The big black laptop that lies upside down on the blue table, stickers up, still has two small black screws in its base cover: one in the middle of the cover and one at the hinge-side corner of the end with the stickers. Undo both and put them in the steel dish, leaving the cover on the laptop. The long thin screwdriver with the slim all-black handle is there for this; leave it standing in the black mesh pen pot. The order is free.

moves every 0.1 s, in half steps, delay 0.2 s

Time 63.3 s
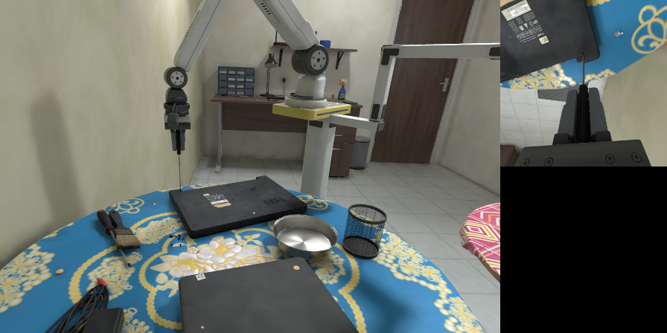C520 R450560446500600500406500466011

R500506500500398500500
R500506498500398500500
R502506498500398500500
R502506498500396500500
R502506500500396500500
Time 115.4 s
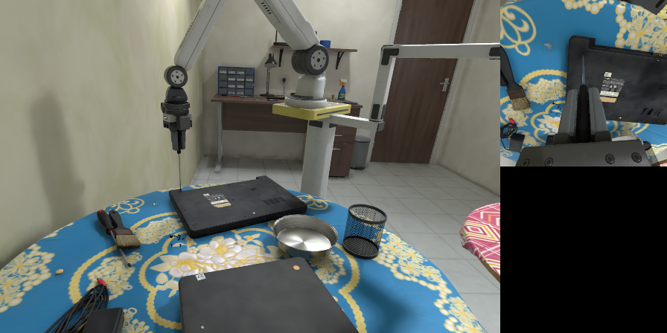C520 R450560445500600499568501573011

R502506502500414500500
R500504502500452500500
R500500500
R498496500
R498490500
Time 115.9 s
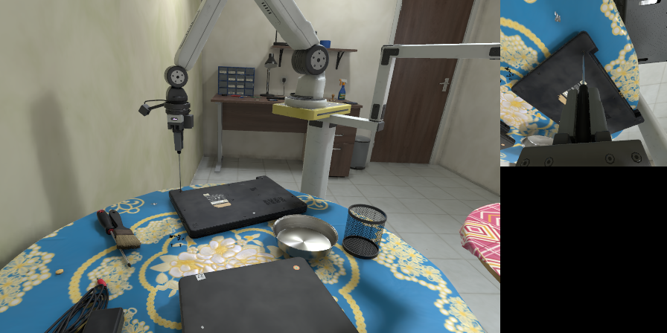C520 R450560445500600500501500600011

R498484500
R504480498
R513480492
R521482487
R521486487
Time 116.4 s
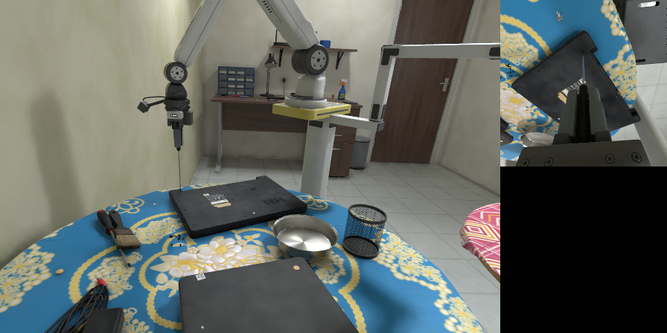C520 R451556445500600500500500600011

R515492490
R507496495
hold
hold
hold
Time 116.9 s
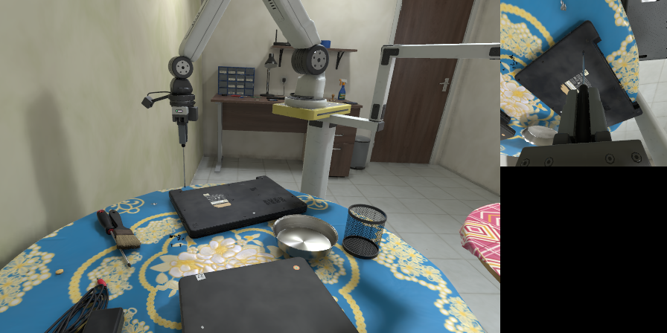C520 R454554443500600500500500600011

hold
R522500485502496498500
R547498470502494498500
R571494457502490498500
R585494450502486498500
R592494445502484498500
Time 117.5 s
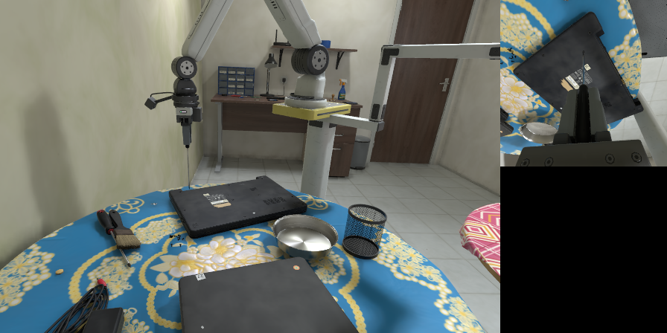C520 R461553439501600501497499600011

R594494445502484498500
R592494445500482498500
R592494445500480500500
R592494445500478500500
R592494445498478500500
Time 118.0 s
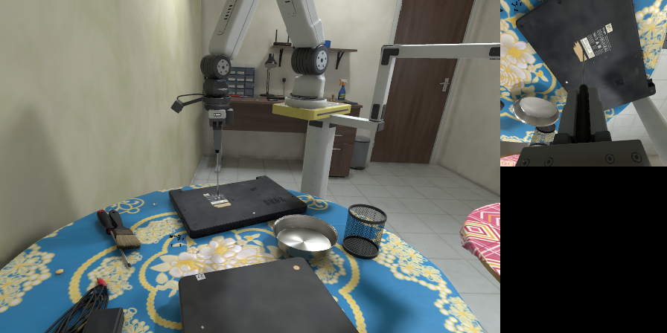C520 R482552426502600502484498599011

R590496445496480500500
R588498445496482500500
R582500448498486500500
R577502453498492500500
R573504455500496500500
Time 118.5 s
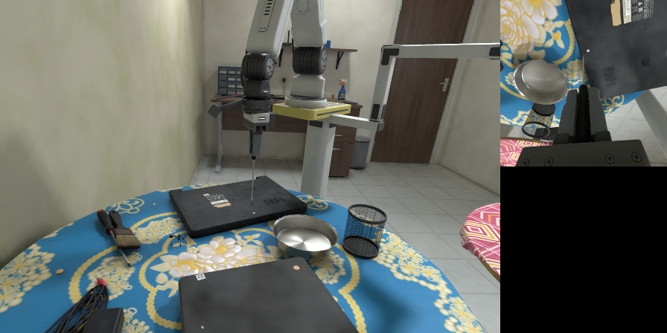C520 R506551411500600501466499594011

R567506458
R554506465
R540506477
R521502487498500500500
hold
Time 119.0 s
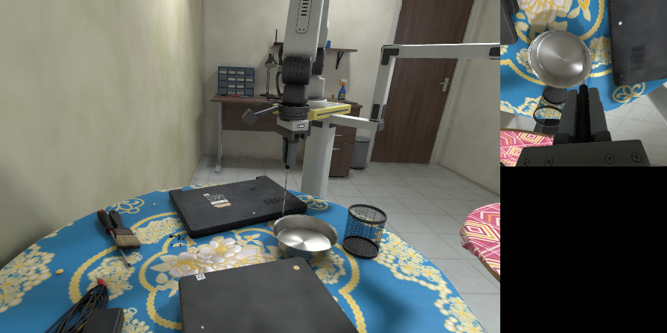C520 R524552400500600501462499592011

hold
hold
R500500500
R498504500
R496512502
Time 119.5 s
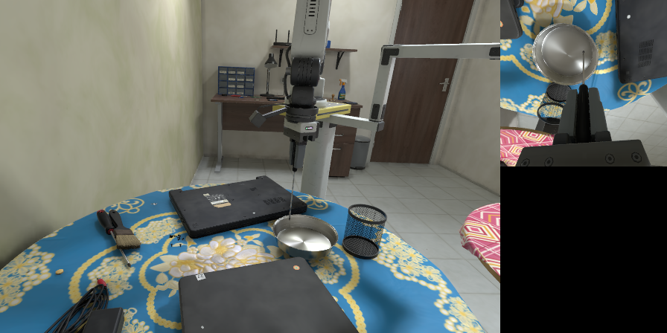C520 R527552398500600500462500592011

R493516507
R489516513
R486512516
R484506516
R484502518
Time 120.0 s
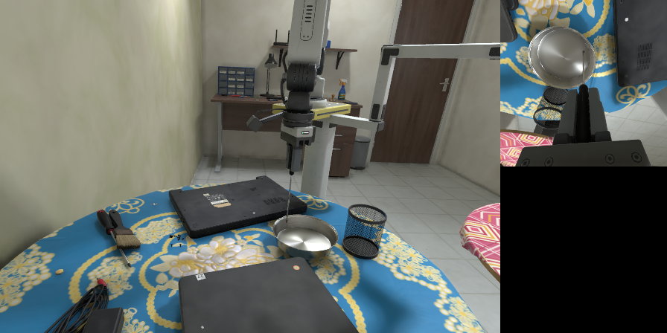C520 R525556401500600500462500592011

R482500518
R484500514
R486500514
hold
hold
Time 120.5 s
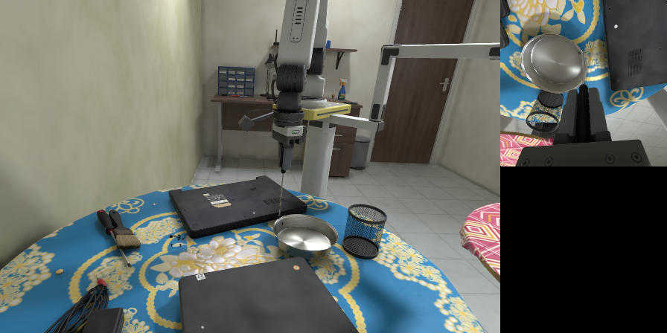C520 R521556404500600500462500592011

R500500500
hold
hold
R493486507500518500500
R486474514500542500500
R478480519500572500500
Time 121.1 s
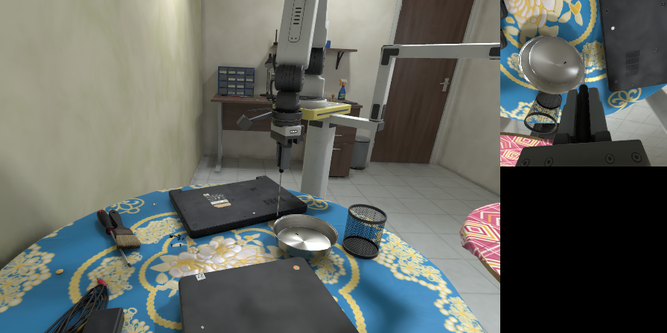C520 R520556405500600500462500592011

R474494521502594500500
R473502525502606500500
R473504525502610500500
R473506523502612502500
R473506523502610502500
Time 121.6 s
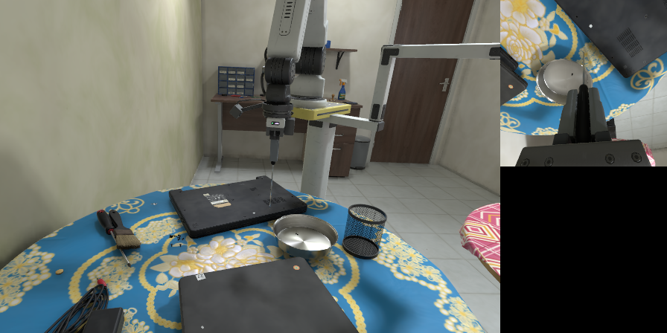C520 R515553410500600501526499596011

R473504523500610502500
R473504523500610502500
R475504523500612500500
R475506525500612500500
R473504523502610502500
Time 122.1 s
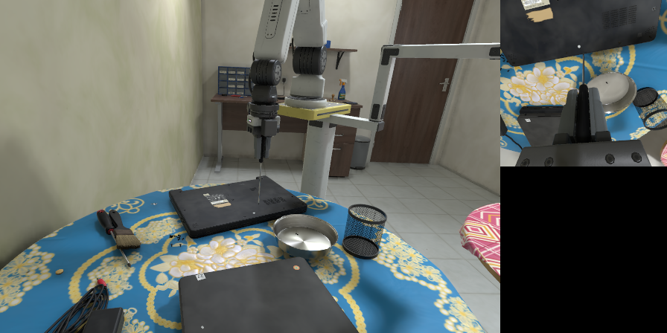C520 R508554416500600501595500531011

R473504523502610502500
R473504523500610502500
R473506525500610502500
R473506523500610500500
R475504523500612500500
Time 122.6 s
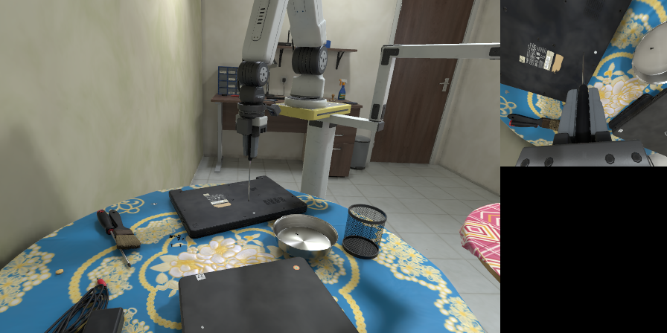C520 R501555422500600501578500437011

R475504523500612502500
R475506523500606502500
R480510516500580500500
R487512510500552500500
R495508505500526502500
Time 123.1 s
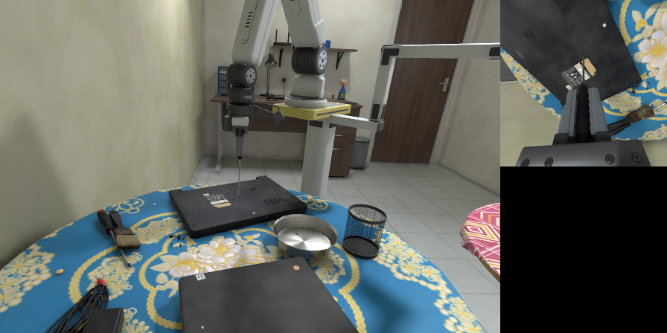C520 R493557429500600500483500401011

hold
R500500500
hold
hold
R500500500500540498500
R500500502500580500500
